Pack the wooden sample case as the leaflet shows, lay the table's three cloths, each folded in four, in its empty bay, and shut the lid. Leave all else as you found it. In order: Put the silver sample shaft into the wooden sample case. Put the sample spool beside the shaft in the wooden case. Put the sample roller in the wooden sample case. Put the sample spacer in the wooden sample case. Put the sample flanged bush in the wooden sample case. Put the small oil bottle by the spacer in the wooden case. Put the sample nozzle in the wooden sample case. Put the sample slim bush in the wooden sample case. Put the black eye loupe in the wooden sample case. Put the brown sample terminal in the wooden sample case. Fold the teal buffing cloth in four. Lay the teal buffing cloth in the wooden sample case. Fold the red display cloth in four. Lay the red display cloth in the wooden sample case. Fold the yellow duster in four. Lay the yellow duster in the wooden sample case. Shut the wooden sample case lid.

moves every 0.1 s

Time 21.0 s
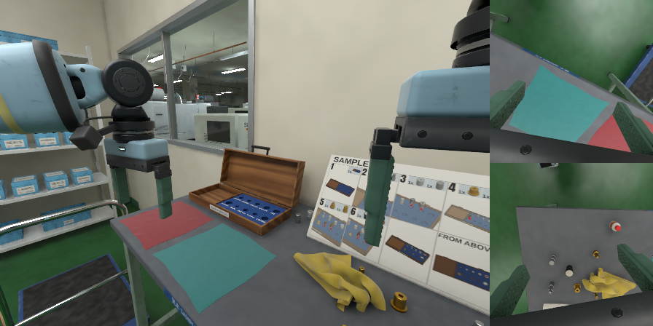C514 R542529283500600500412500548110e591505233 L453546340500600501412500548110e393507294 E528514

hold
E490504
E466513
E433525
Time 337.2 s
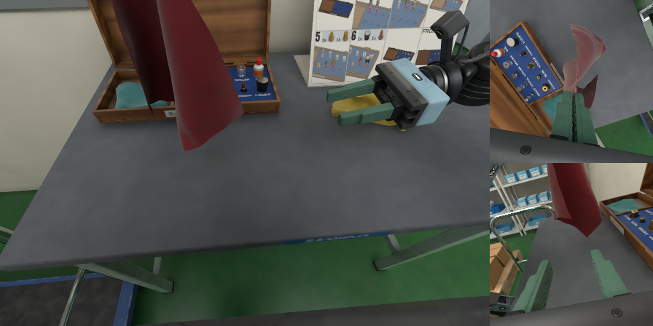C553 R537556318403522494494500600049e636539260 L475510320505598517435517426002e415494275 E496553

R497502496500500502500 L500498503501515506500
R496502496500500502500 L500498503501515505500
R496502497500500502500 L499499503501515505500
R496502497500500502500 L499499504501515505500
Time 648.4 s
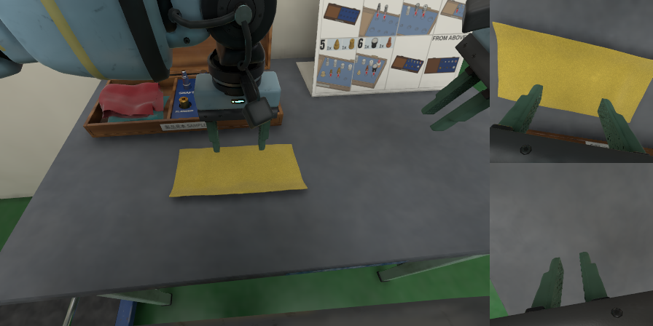C553 R576558312490598517495482598022e637529256 L498574312500600500400500494070e424521290 E496553

L499518499
L499520499
L500521499
L500521500
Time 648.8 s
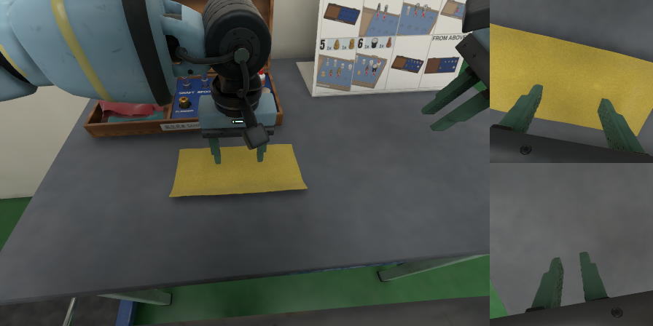C553 R576558312490598517495482598022e637529256 L497582312500600500400500494070e424525291 E496553

L499520499
L499517500
L500513500
L500509500
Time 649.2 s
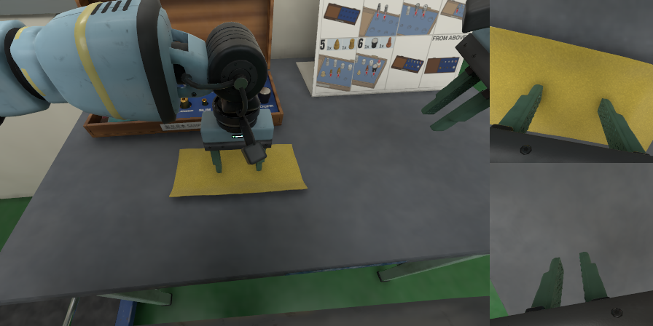C553 R576558312490598517495482598022e637529256 L497589312500600500400500494070e423529292 E496553

L500506500
L500504500
hold
hold
L500503500499500500490
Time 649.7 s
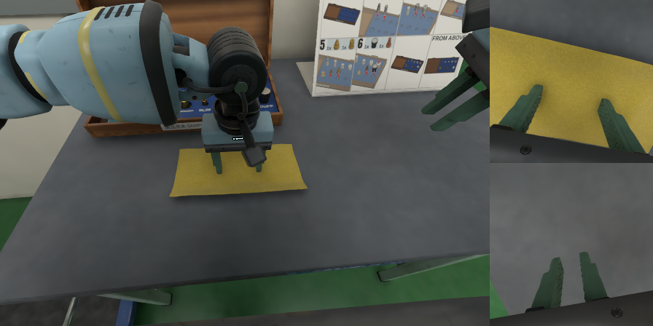C553 R576558312490598517495482598022e637529257 L497590312500600500400500494070e423530292 E496553

L500503500499500500490
L500503500500500500490
L500503500500500500493
hold
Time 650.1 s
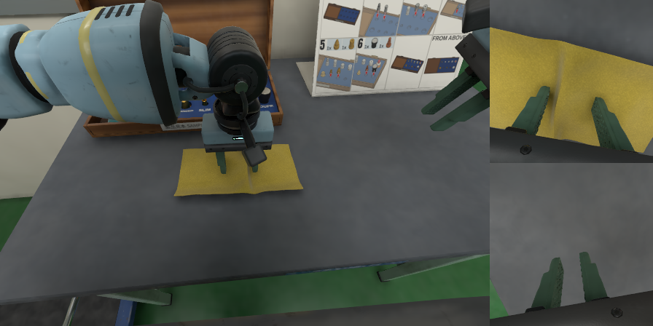C553 R576558312490598517495482598022e637529257 L497590312500600500400500494053e424530292 E496553

L500503500500500500497
hold
hold
L500503500499500500490
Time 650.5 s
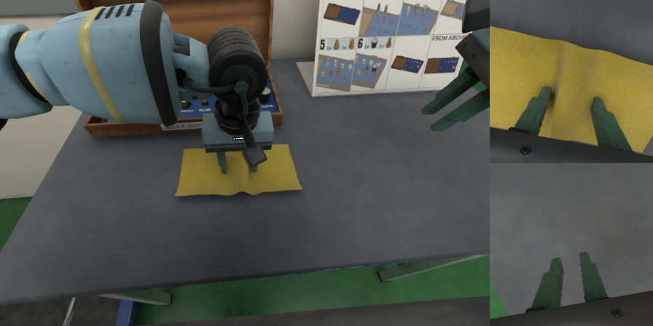C553 R576558312490598517495482598022e637529257 L497590312500600501400500494050e424530292 E496553

L500503500499500500490
L500503499500500500495
hold
L499503500500500500497
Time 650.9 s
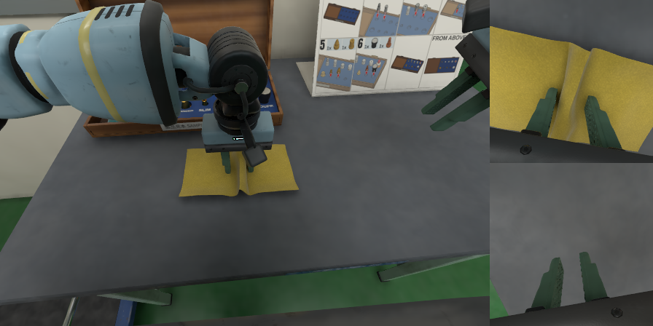C553 R576558312490598517495482598022e637529257 L497590312500600501400500494035e424530292 E496553

hold
L500503500499500500490
L500503500499500500490
L500503499500500500495
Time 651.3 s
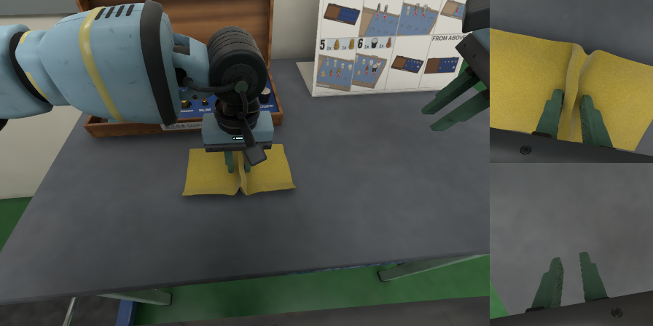C553 R576558312490598517495482598022e637529257 L497590312500600500400500494023e424530292 E496553

hold
L500503500500500500497
L500503500499500500500
L500503500499500500492
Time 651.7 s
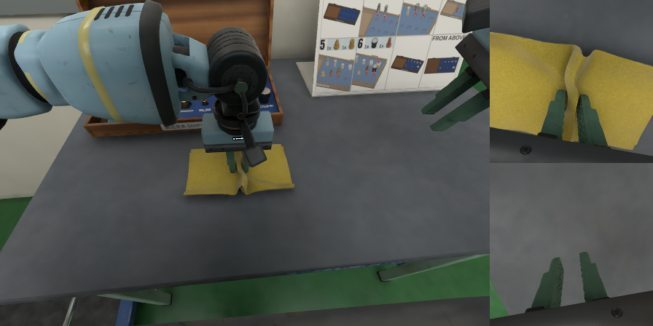C553 R576558312490598517495482598022e637529257 L497590312500600501400500494016e424530292 E496553

L500503500500500500492
L500503499500500500495
hold
hold
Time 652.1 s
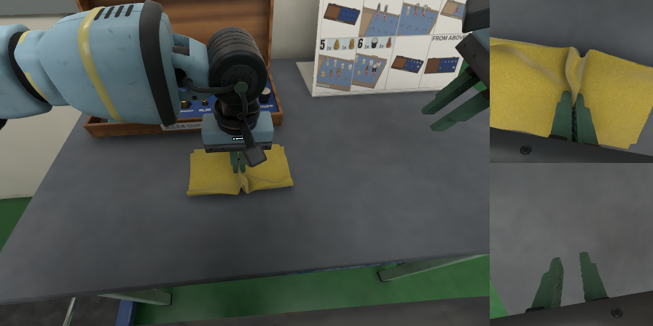C553 R576558312490598517495482598022e637529257 L497590312500600501400500494002e423530292 E496553

L500503500
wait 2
L500500500
L500498500
L500493500
L500488500e501492499
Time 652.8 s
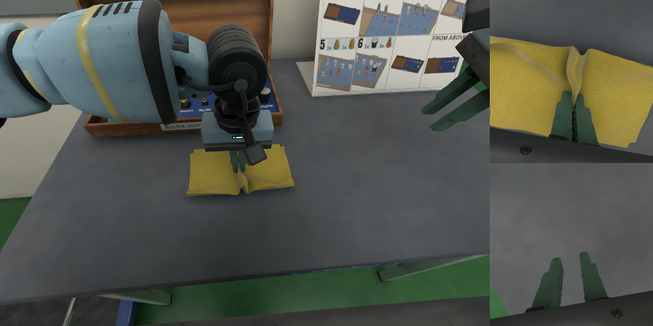C553 R576558312490598517495482598022e637529256 L497588312500600500400500494002e423529292 E496553

L500484500e499489498
L500482500e500488498
L499481500
L500479501
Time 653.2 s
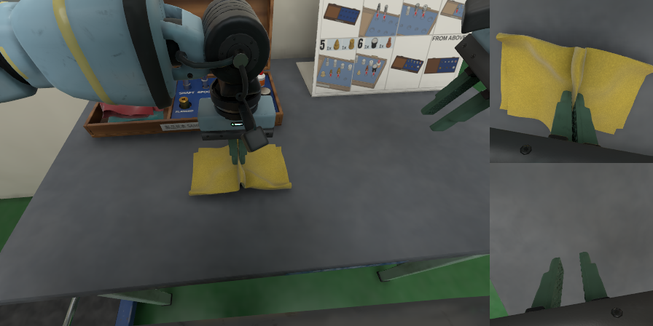C553 R576558312490598517495482598022e637529256 L497582312500600500400500494002e423525291 E496553

L500480500
L500480500
L500480501
L499480501499500500500
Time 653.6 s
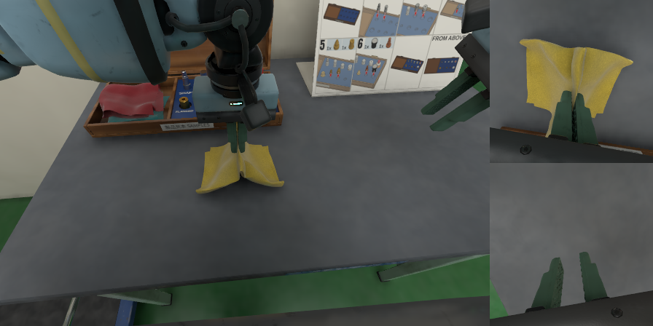C553 R576558312490598517495482598022e637529256 L497572312500600500400500494002e424521290 E496553

L499479501500500500500
L498479501
L497480502502499500500
L496480503503499500500
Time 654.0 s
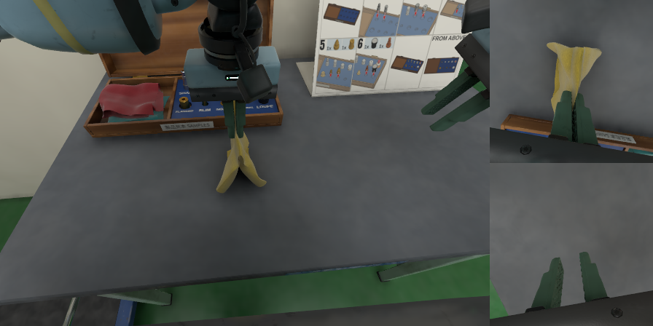C553 R576558312490598517495482598022e637529256 L496563313500600501400500494002e424517289 E496553

L495481504503499500500
L495482505503499501500
L494483506503499501500
L492484506503500501500e496489495
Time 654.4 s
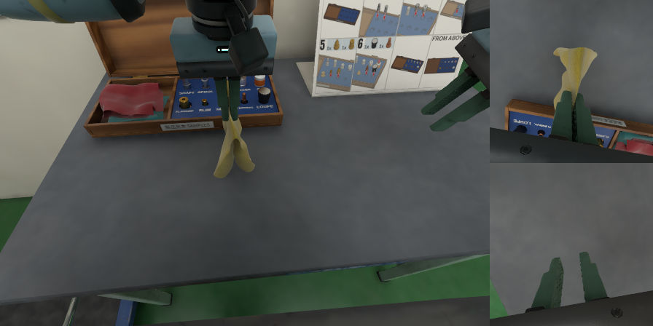C553 R576558312490598517495482598022e637529256 L494556315499600505400500492002e423513287 E496553

L490486508503500501500e495488494
L488488510503500502500e497492496
L486489511503500503500
L485490512503500503500
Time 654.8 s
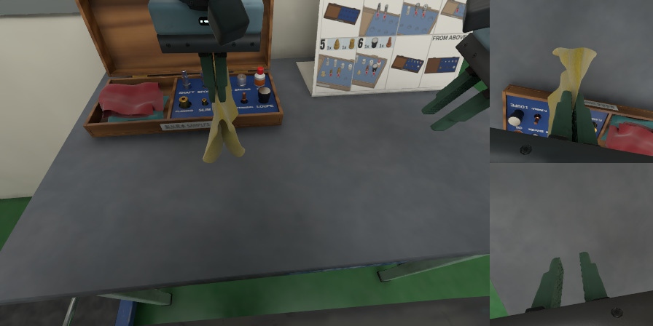C553 R576558312490598517495482598022e637529256 L490550318497600509400498492002e421509285 E496553

L485491512504500503500
L486492511504500503500
L488493510503500502500
L490495508502500501500
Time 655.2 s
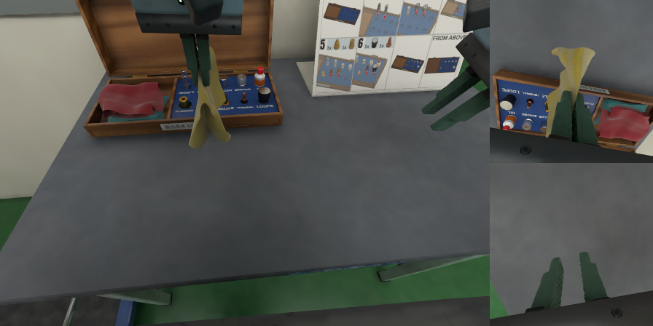C553 R576558312490598517495482598022e637529256 L483546323493599515400494492002e418507284 E496553

L492496506501500501500
L495497504501500501500
hold
hold
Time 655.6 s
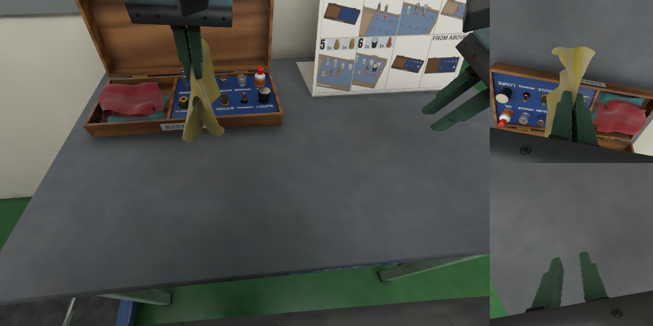C553 R576558312490598517495482598022e637529256 L481545325492598516401493492002e418507284 E496553

L500500500
hold
hold
hold
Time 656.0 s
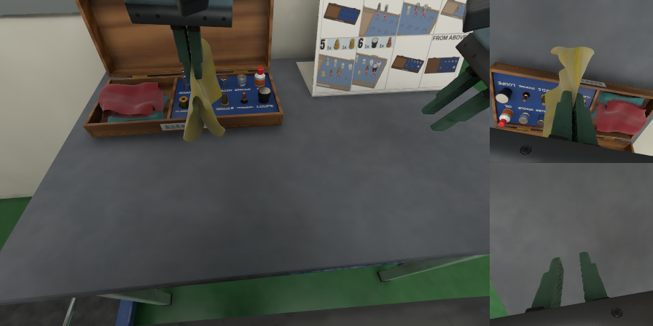C553 R576558312490598517495482598022e637529256 L481545325492598516401493492002e418507283 E496553

hold
hold
hold
hold
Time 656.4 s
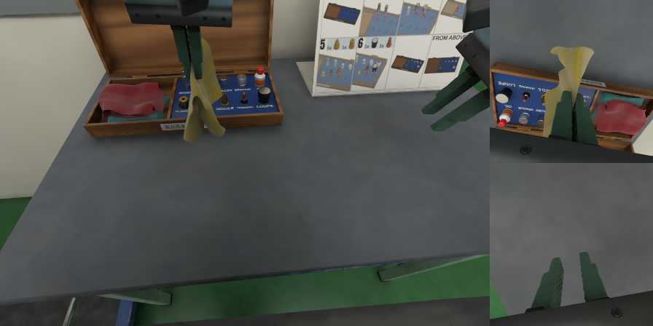C553 R576558312490598517495482598022e637529256 L481545325492598516401493492002e418507283 E496553

hold
hold
hold
L498500501500499500500
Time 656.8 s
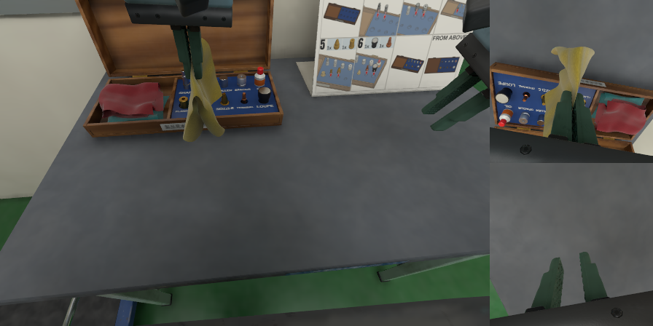C553 R576558312490598517495482598022e637529256 L481545325492598516401493492002e418507283 E496553

L495499503500498500500
L492499505500497500500
L490498507500496500500
L486497509501495500500
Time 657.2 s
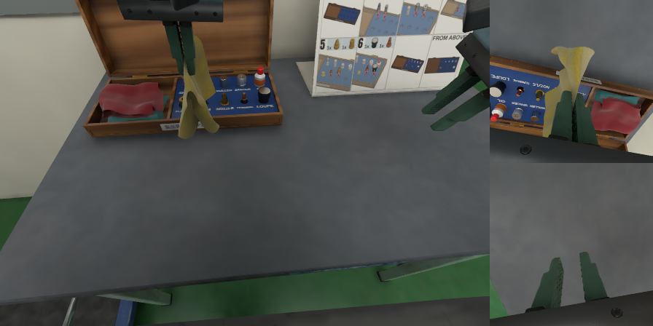C553 R576558312490598517495482598022e637529256 L477544328491598516401494487002e416507283 E496553

L483497511501494499500
L481497511501493499500
L481497512501493500500
L481496512501493500500
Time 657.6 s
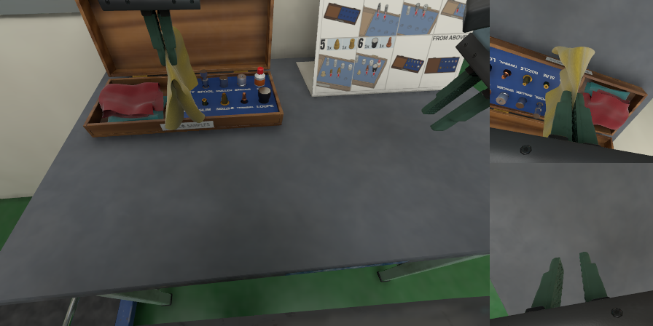C553 R576558312490598517495482598022e637529256 L469543333491598517403495477002e413507282 E496553

L482496512501493499500
L482497512501493499500
L482498513501493500500
L484499514501493500500
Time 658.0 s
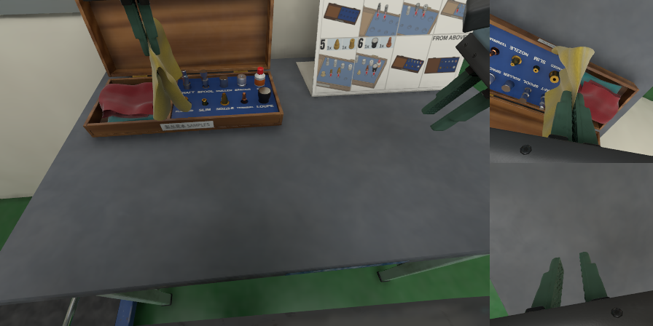C553 R576558312490598517495482598022e637529256 L462542337490598517405496468002e410508282 E496553

L485500515501493500500e500498499
L486501516501493500500
L487501516501494500500
L488503517501494500500
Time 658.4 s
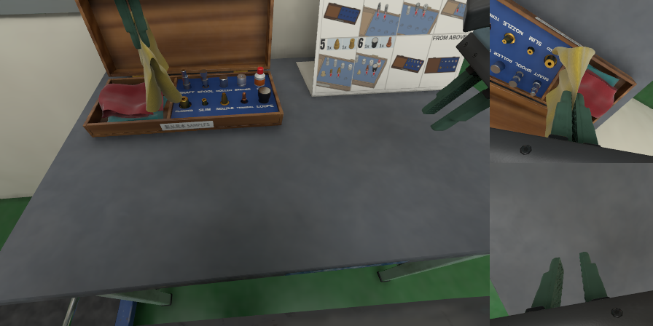C553 R576558312490598517495482598022e637529256 L455542345489598517409497458002e411508282 E496553

L489504518501494501500
L489506519501494501500
L490506519501494501500
L491506519501495500500
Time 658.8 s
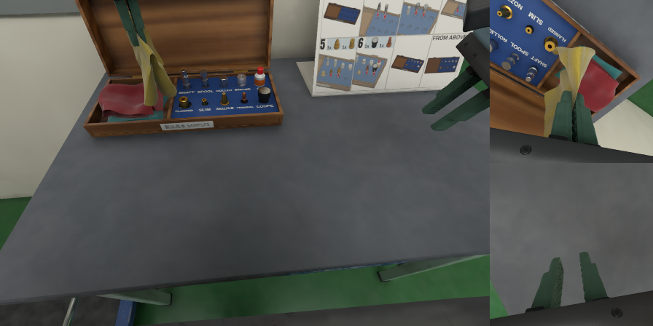C553 R576558312490598517495482598022e637529256 L451544353486598516413496450002e414510284 E496553

L491505518501495500500
L492505516501495501500
L494504513501496501500
L496503509
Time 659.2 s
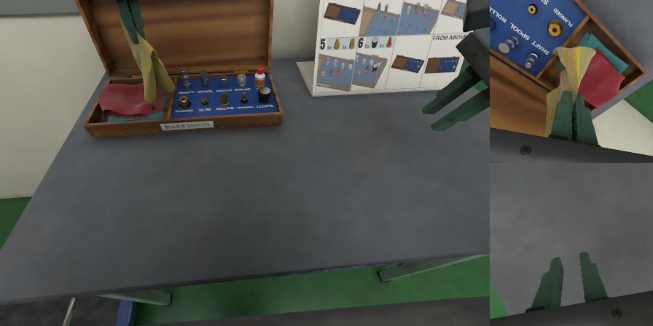C553 R576558312490598517495482598022e637529256 L448546359485597516417496445002e419511286 E496553

L497502506500498500500
hold
L500500501
hold
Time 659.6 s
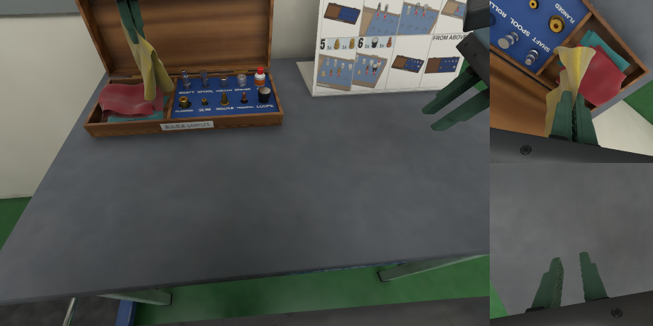C553 R576558312490598517495482598022e637529256 L447547361485598516417496444002e420512286 E496553

hold
hold
hold
hold
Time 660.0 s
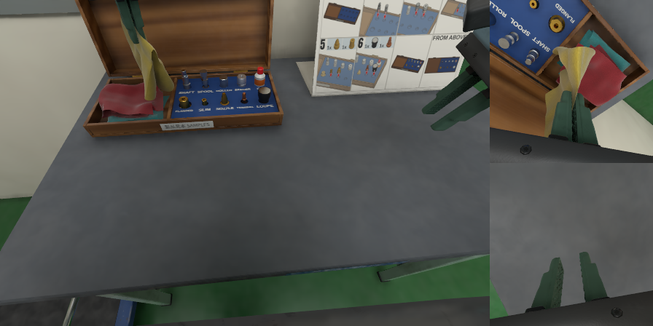C553 R576558312490598517495482598022e637529256 L448547361485598516417496444002e420512286 E496553

hold
hold
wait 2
L500502500499501500500
L501504500
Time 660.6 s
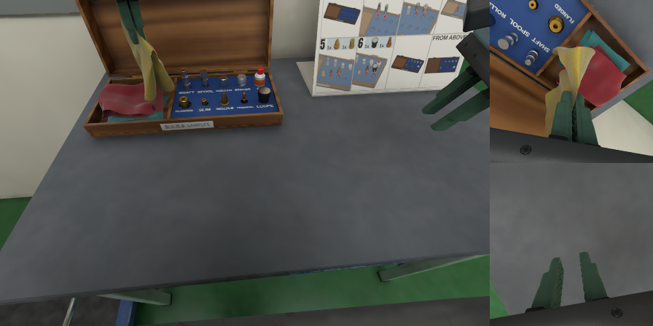C553 R576558312490598517495482598022e637529256 L448547361485598515417496445002e420512287 E496553

L503508500497502500500
L503511500496503500500
L503515501495504499500
L502517501495504498500
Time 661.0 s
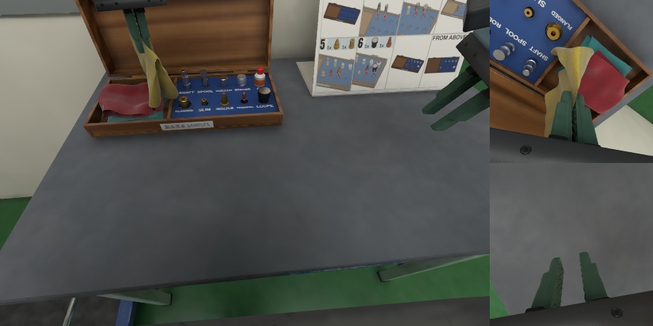C553 R576558312490598517495482598022e637529256 L449552361486599510414493449002e422515288 E496553

L501518500496504496500
L499518500497504495500
L496514500499504494500
L494509500500505493500
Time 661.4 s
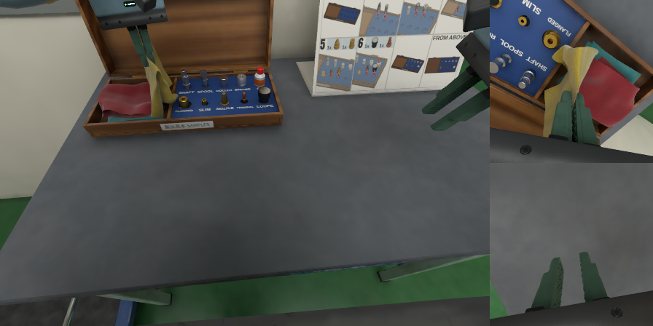C553 R576558312490598517495482598022e637529256 L448559361493600507411497454002e420519289 E496553

L493505500501505492500
L493504499501505493500
L493504499501504493500
L493504500502504493500
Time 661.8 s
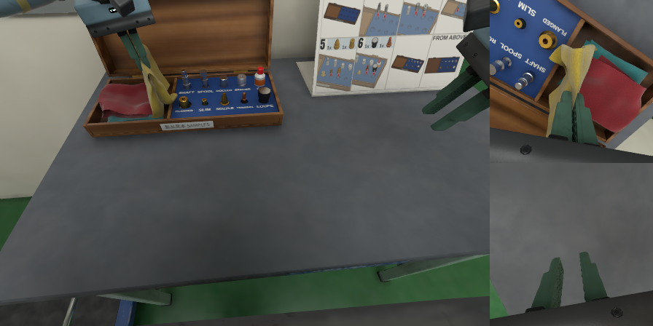C553 R576558312490598517495482598022e637529256 L445561361506599509408509461002e412521287 E496553

L493504500502505493500
L493504500501505493500
L493504500501505493500
L493504500502504493500
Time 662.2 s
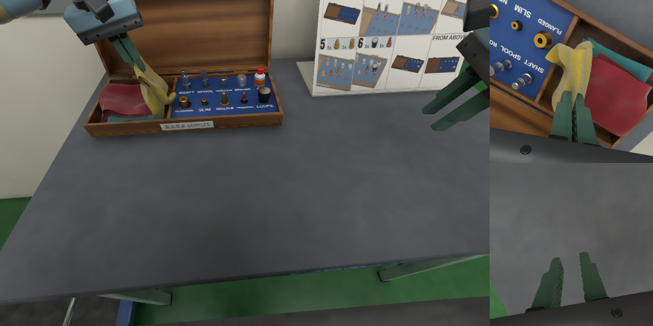C553 R576558312490598517495482598022e637529256 L442563361516598510407519468002e406524285 E496553

L493504499503504492500
L493504499503504492500
L492504500502503492500
L493503500502503492500
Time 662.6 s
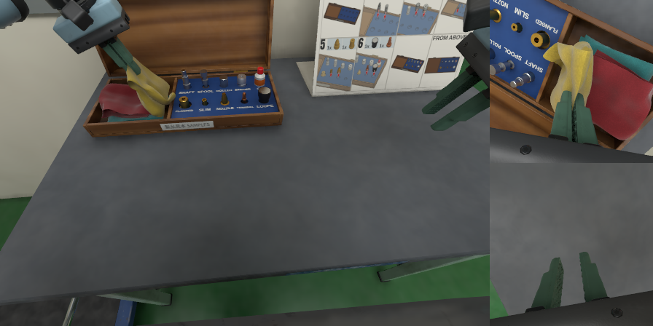C553 R576558312490598517495482598022e637529256 L439564360528595513408531474002e399528283 E496553

L493504499503504493500
L493503499503504493500
L493503500503503492500
L493503500503503492500
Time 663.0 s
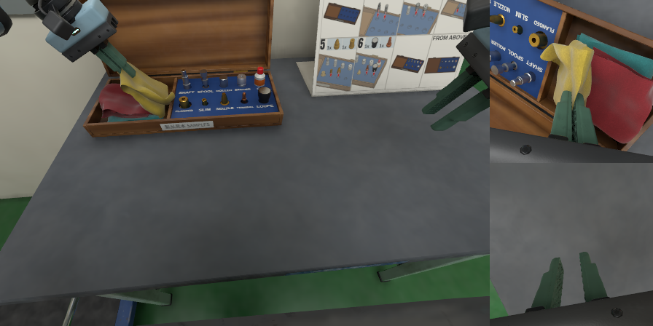C553 R576558312490598517495482598022e637529256 L436566360539591515411542480002e394532280 E496553

L492503499503503493500
L492504499503503493500
L492504500503503492500
L492504500503503492500
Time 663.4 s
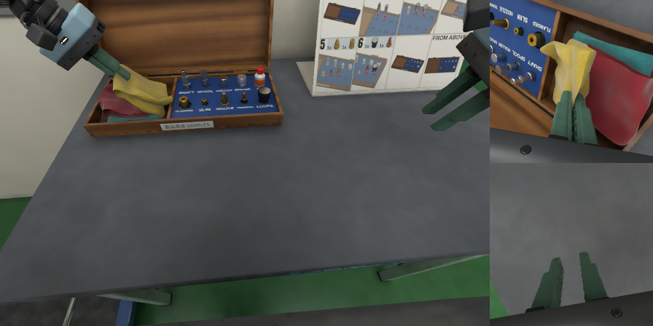C553 R576558312490598517495482598022e637529256 L432567360550585517416552487002e389536278 E496553

L491504500503502492500
L491505499503502492500
L491505499503502492500
L492505499503502492500
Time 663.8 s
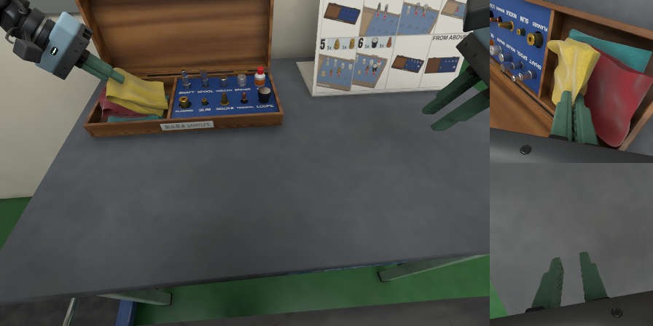C553 R576558312490598517495482598022e637529256 L429569360560578519422562492002e385540275 E496553

L491505500503502493500e494506495
L490505500502501493500
L490505500502500493500
L491506499501499494500
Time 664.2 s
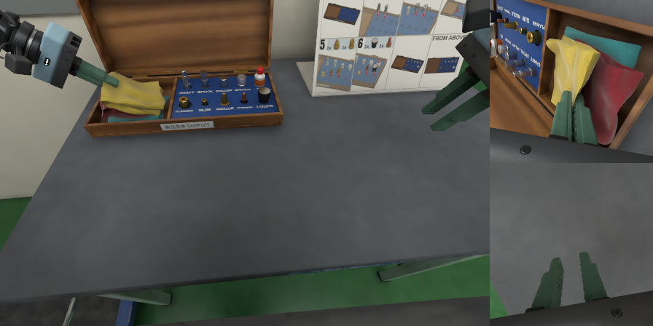C553 R576558312490598517495482598022e637529256 L424572360568571521429570494002e383544273 E496553

L494504499501499496500
L496502500
L498501500500500499500
hold
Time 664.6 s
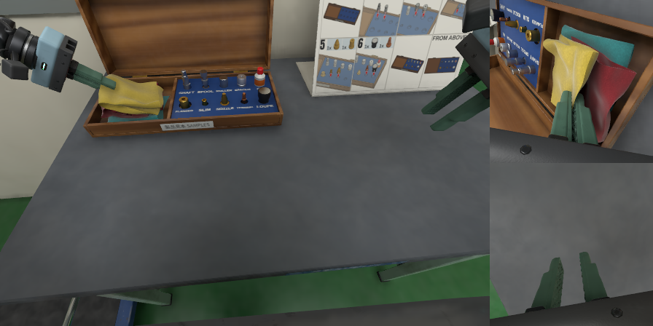C553 R576558312490598517495482598022e637529256 L423573359570569521431572494002e382545272 E496553

hold
hold
L501501500501500499500
L501502501
L500504501500500499500
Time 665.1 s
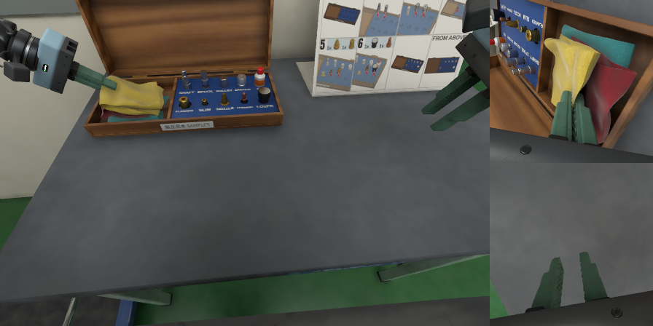C553 R576558312490598517495482598022e637529256 L423573360570568522431573495002e382546271 E496553

L501503500500500499500
L501502500500500499500
hold
hold
hold
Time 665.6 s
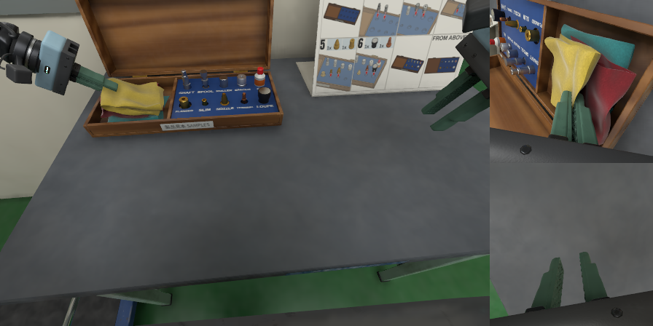C553 R576558312490598517495482598022e637529256 L423574360571567522432573495002e382547272 E496553

L500500500500500500516
hold
hold
hold
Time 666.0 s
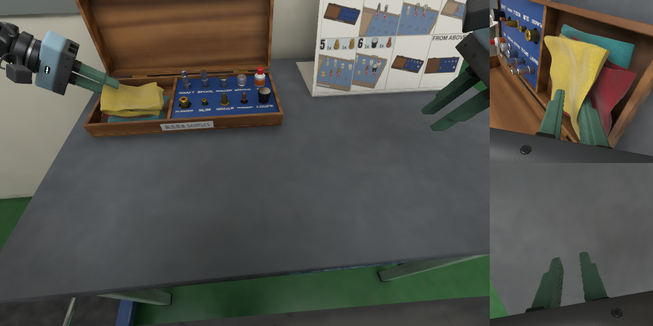C553 R576558312490598517495482598022e637529256 L423574360571567522432573495018e382547272 E496553

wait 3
L499499500
L497497499
L495495498
L494493498
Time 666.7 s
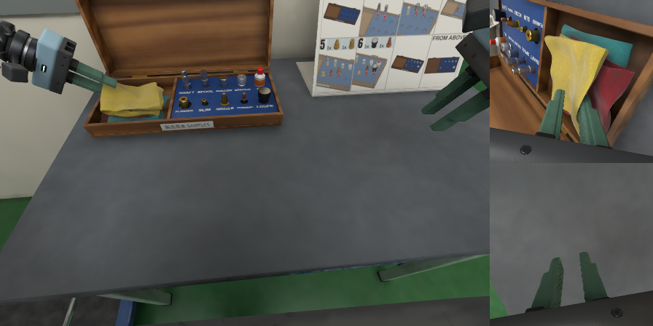C553 R576558312490598517495482598022e637529256 L422573359571567522432573495018e381546271 E496553

L492491498
L490489497
L489488496
L489488497
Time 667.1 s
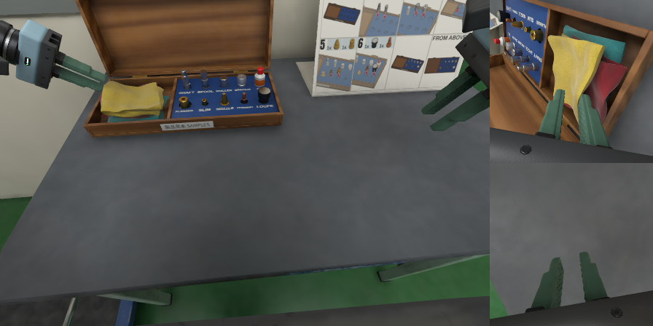C553 R576558312490598517495482598022e637529256 L418568358571567522432573495018e380544270 E496553

L490488497
L491488497
L492489497
L493491498
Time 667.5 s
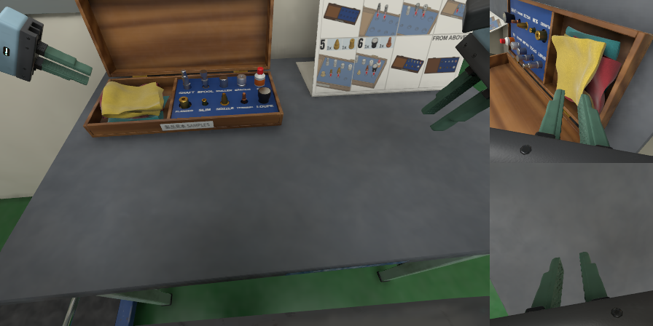C553 R576558312490598517495482598022e637529256 L414563357571567522432573495018e380542270 E496553

L495494499
L497496499
hold
hold
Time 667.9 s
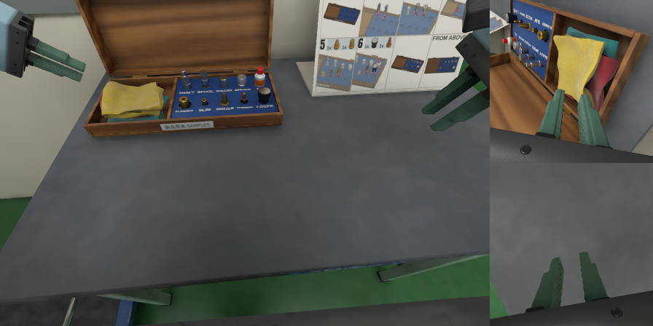C553 R576558312490598517495482598022e637529256 L413561356571567522432573495018e379541269 E496553

hold
L499499501499500502500
L499498501499500504500
L500497500498500506500
L500497500497499508503
